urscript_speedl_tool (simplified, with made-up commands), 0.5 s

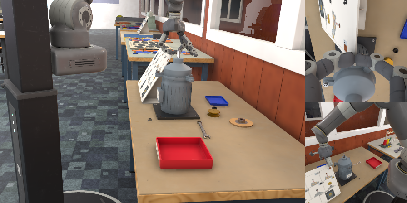R 110 224 1509, 0 100 0, 99 0 10, 0, tips 0 -14 158, 30 111 168, 0 7 160, -30 114 165. Base. Camera 488, 1 31 95, 100 -4 0

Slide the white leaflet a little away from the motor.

speedl(in_tool([0.039, -0.001, -0.001, 0.00, 0.00, 0.00]), a=5)
rq_move(255)
set_thumb([0.000, 0.000, 0.000])
set_index([0.000, 0.000, 0.000])
set_middle([0.000, 0.000, 0.000])
set_ring([0.000, -0.009, 0.005])
set_base([0.000, 0.000, 0.000])
